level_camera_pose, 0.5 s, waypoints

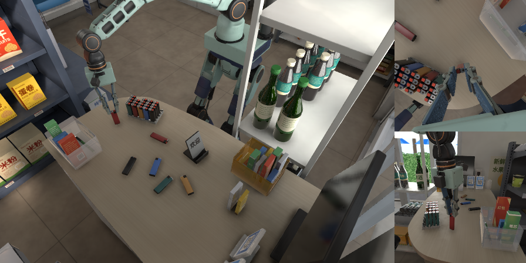R -347 770 753, 7 98 -17, -93 0 -38, 21. Base. Camera 866, 0 77 63, 100 0 0
R413692438507598483407500462021 B500500500

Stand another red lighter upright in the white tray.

R421668444474596506404475489011
